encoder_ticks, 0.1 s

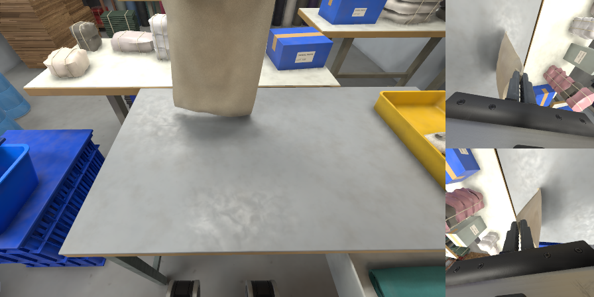R joints 118 2 -93 25 -80 95 -66, 625 -102 1107, 32 8 -94, -95 0 -32, 6. L joints 122 8 -106 33 -67 91 -65, 621 125 1110, 33 -8 -94, 94 1 33, 4. Torso joints 290. Base. Head 0 49. Camera 118 0 1160, 66 0 -75, 0 -100 0
3388,2073,991,2337,1142,3130,1294,6,3437,2135,842,2426,1285,3084,1306,4,290,0,0,2048,2048,2602

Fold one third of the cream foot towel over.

3392,2035,989,2260,1137,3136,1254,7,3440,2120,843,2396,1282,3089,1294,2,290,0,0,2048,2048,2601
